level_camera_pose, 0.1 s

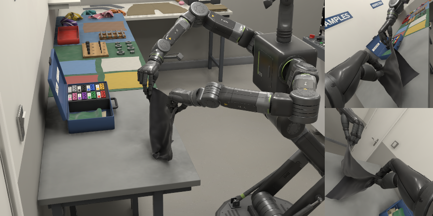R -65 736 1670, -16 91 -39, -36 -42 -84, 0, tips 14 39 125, 23 47 125, 6 49 126, -10 43 56, -22 42 51. L 37 737 1496, -37 88 31, 67 48 -56, 0, tips 16 -38 125, 23 -49 125, 8 -49 127, -10 -43 56, -22 -42 51. Base. Camera 1808, 0 44 90, 100 1 0
R484684668484591461464458416000t500500500i500500500m500500500r500500500l500500500 L509684624463588531567548444000t500500500i500500500m500500500r500500500l500500500 B500500500

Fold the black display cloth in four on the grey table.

R483681668484591462465459416001t503521492i498492497m499489494 L508681624471593524572538441000t501479492i497510496m497512493
